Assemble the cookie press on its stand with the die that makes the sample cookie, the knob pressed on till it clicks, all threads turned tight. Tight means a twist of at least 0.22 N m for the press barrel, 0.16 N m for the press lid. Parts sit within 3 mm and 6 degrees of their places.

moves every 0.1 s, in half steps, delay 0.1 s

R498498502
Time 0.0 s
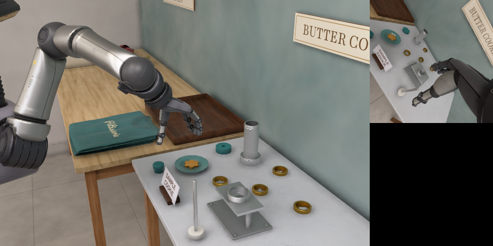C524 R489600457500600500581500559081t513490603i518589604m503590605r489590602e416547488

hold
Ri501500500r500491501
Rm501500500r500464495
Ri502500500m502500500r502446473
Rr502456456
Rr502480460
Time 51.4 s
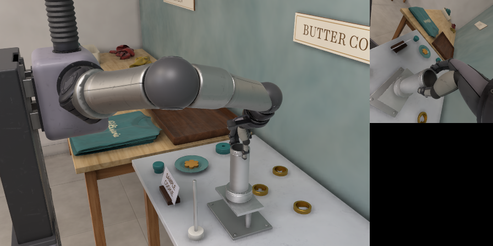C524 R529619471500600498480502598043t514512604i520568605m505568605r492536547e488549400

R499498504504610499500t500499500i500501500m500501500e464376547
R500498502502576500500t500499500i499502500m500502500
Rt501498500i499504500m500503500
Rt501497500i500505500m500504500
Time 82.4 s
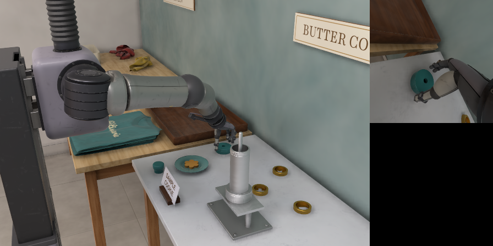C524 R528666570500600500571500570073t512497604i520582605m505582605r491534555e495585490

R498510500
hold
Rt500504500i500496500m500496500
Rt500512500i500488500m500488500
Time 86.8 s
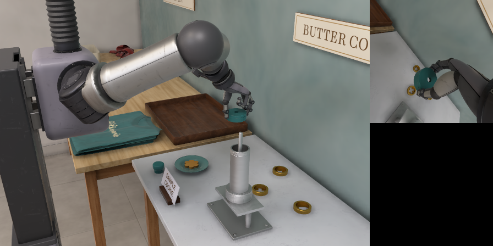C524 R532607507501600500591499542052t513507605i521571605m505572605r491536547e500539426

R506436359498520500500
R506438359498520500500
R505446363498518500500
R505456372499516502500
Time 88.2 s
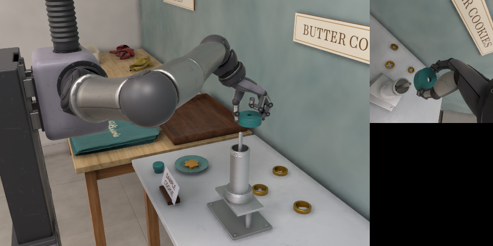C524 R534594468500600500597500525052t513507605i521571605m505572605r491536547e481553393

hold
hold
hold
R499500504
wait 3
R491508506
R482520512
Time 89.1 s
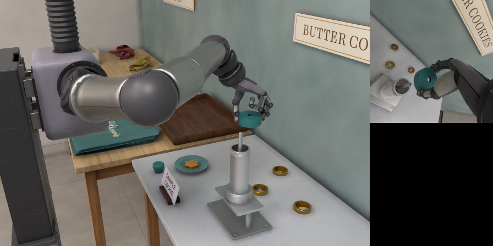C524 R534594468500600500597500525052t513507605i521571605m505572605r491536547e481552393

R475534516
R471542517
R476544514
R486542509
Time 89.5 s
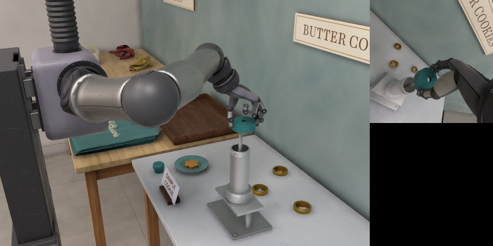C524 R530601471500600500597500525052t513507605i521571605m505572605r491536547e482553393

R495534505e506516499
R499528502
R499524502
R498520500
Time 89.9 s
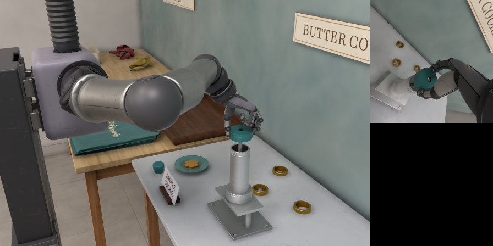C524 R529606471500600500597500525052t513507605i521571605m505572605r491536547e483555393

hold
R499506502t501530494
hold
hold
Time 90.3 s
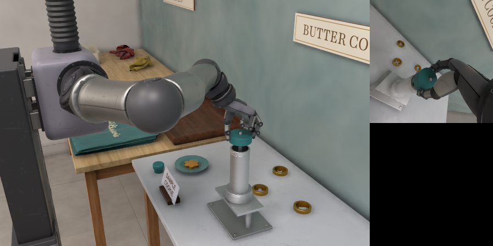C524 R529608471500600500597500525052t512507605i521571605m505572605r491536547e483556393

hold
R500510500
R498520500
R498528500
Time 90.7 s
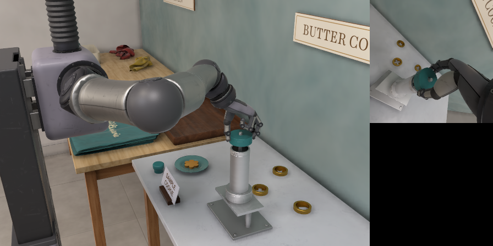C524 R529609471500600500597500525052t512507605i521571605m505572605r491536547e483556394

R498528500
R500524500
R499520502
R499512502
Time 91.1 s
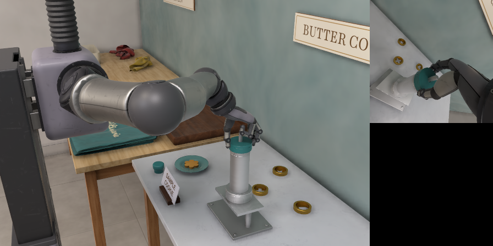C524 R529614471500600500597500525052t512507605i521571605m505572605r491536547e484557394

R499506502
hold
hold
R500504502500526500500
R499504502500554500500
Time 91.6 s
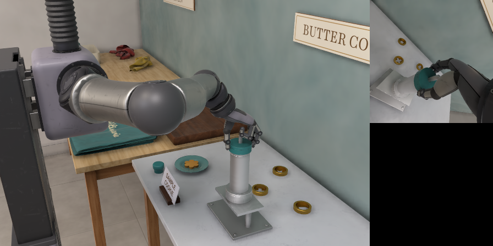C524 R529614471500600500597500524052t512507605i521571605m505572605r491536547e484556394

R499504502500592500500
R500504502500620500500
R500504502500636500500
R500504502498644499500t504530494i497486499e568460626
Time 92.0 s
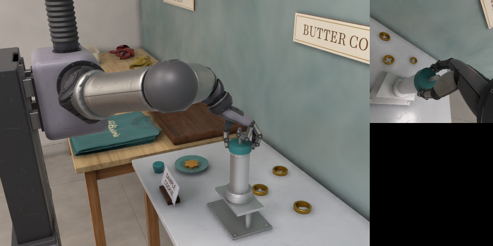C524 R529614471500600501596501473052t511507605i521571605m506572605r491536547e494546409

R500504502498646499500
R499504502498646500500
R499504504498646500500
R501504504500644500500
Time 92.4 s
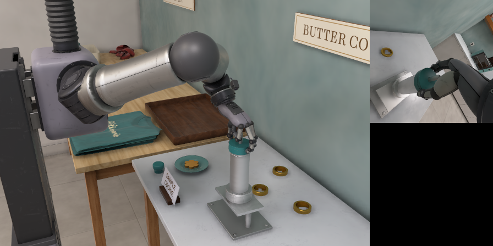C524 R530614471500600500545500411052t512507605i520571605m505572605r491536547e502544426

R501504504498644500500
R501502504500646500500
R501502504500646500500
R501504504500646500500
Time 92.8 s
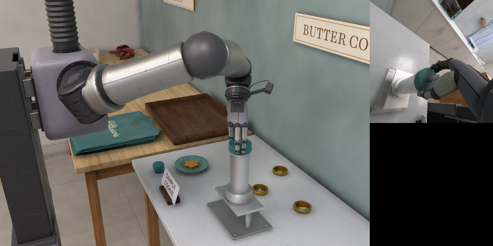C524 R530615471500600500464500407052t512508604i520572605m505572605r491536547e506547432

R500504502500646500500
R500502502500646500500
R502502501500646500500
R502504501500646500500
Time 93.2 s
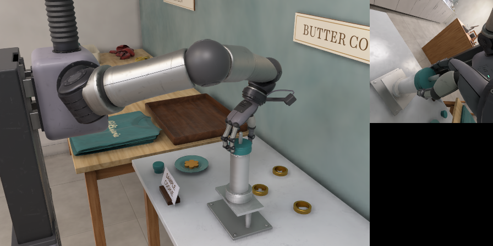C524 R529615471501600500407501463052t513508604i520572606m505572605r491536547e505550427

R502502501500646500500
R502502501500646502500i498484498
R502502501500646502500
R500502502502646500500
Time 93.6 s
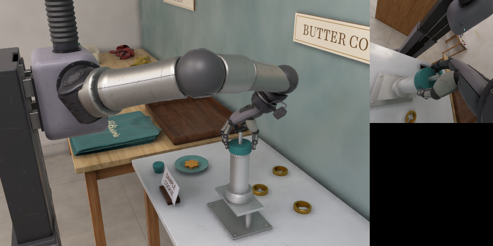C524 R529615471501600499410501544052t513508604i520572605m505572605r491536547e499551413

R500502500502646500500
R500504500502646500500
R500504500500640500500
R500504502502632500500t501525496i499485499m500485498e431534432
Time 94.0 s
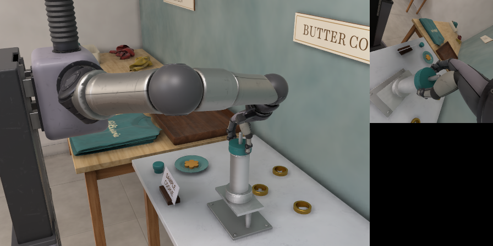C524 R529615471501600499472502596052t514508604i520572605m505573605r491536547e487554397

R500502502502606500500t500512499i499493500m500493499
R500502502504574501500t500499500i500501500m500500501
R500502502502548501500t500498500i500502500m500502500
R499502506502534500500t500497500i499503500m500503500e491490498
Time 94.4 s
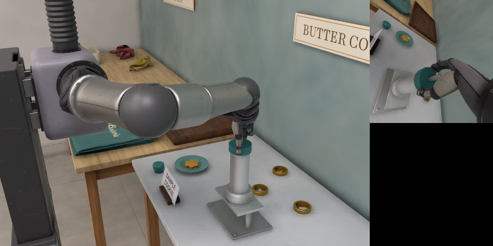C524 R529615470500600500529500596055t514507604i520574605m505574605r491536547e480558391

R498502509500528500500t500497500i499503500m500503500e494450508
R491502512500524502500t500490499i500508500m500507500r500499503e500378543
R497498503500526500500i500505500m500504500r500498505e496338571
R503496495500522498500t499495500i500501500r500498505
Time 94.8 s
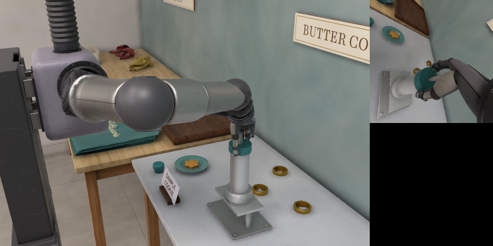C524 R529616472499600500542500591063t513502604i520578605m505578605r491536548e479551392

Rt499500501r500499505e493430539
Ri500499500
Rt500502500
Rr500500501
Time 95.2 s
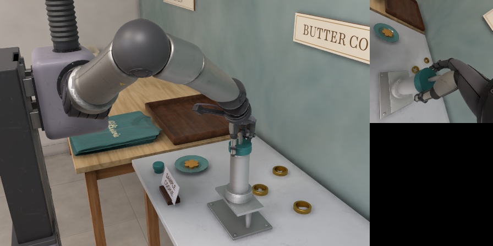C524 R529615471500600500551500586070t512498605i520579605m505580605r491534554e478534401

hold
R499500502498482500500
R499500502498458500500e509576459
R500500500498422500500
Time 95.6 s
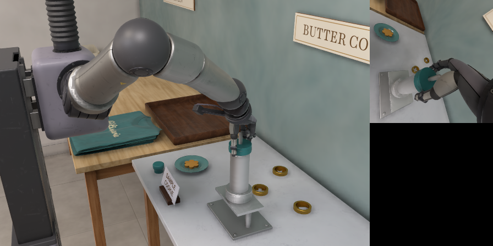C524 R529615471500600500547500588068t513499604i520580605m505580605r491534555e479538398

R501500498500392500500
R502498500500372500500
R500496502502364501500
R499496506502360501500
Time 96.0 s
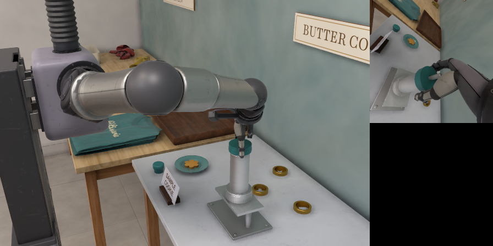C524 R530616470500600498489502599068t513499604i520580605m505580605r491534555e487550399

R497498507502358501500
R499498506502358501500
R499498504502360501500
R497498505502360500500
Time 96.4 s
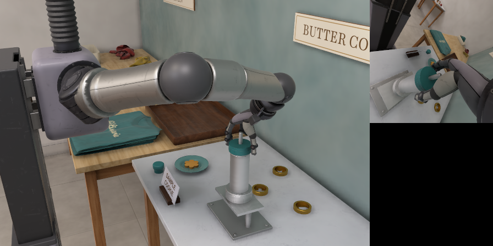C524 R530615471500600499420501560068t513499604i520580605m505580605r491534555e499549415

R497500505500360500500
R497500503500360500500e529484588
R497498503498360500500
R497498503500360500500
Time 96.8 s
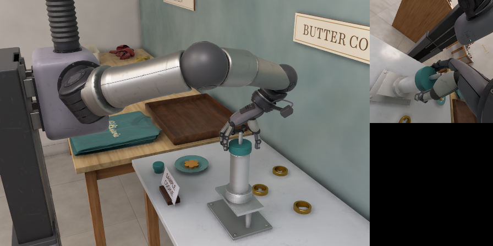C524 R530616471500600500401500484068t513499604i520580605m505580605r491534555e505547430

R497498503500362500500
R496498501500362500500
R496498501500362500500
R496498501498360500500
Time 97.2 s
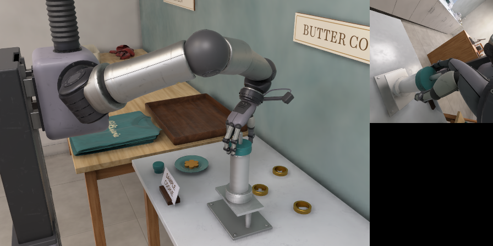C524 R530616471500600500443500418068t513499604i520580605m505580605r491534555e505543435

R497498503498360500500
R497498503500362500500
R496498501500362500500
R496498501500362500500
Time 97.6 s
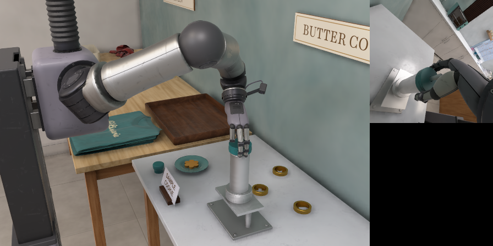C524 R530616471500600500521500402068t513499604i520580605m505580605r491534555e502539430

R496498501500362500500
R496498501500372500500
R496498501500388500500t500503500i500499500m500498500
R496498501500416498500t500511500i500491500m500490500
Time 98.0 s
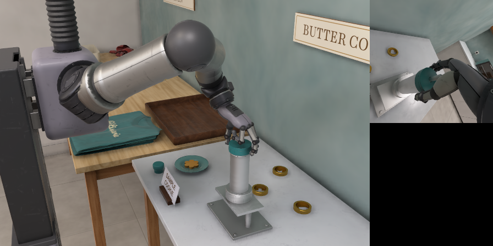C524 R529616471500600500578500438068t513499604i520580605m505580605r491534555e497539419

R497498503500444498500t500513500i500489500m500488500
R499498502500470498500t500506500i500489500m500490500e485514471
Ri500501500m500499500
Rt500514499i500496500m500495499r500500499
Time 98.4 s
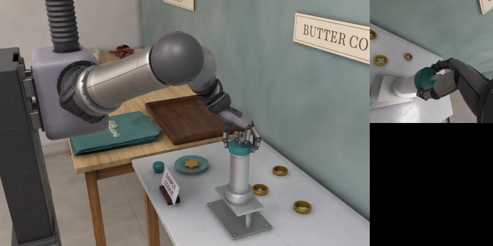C524 R529615471501600500597499474054t513505604i520572606m505572606r491534555e492542409

Rt501526497i499491500m500490498r500500497
Rt502530495i499486499m500486497
hold
R500498502500508500500t502529494i499484498m500484496r500500498
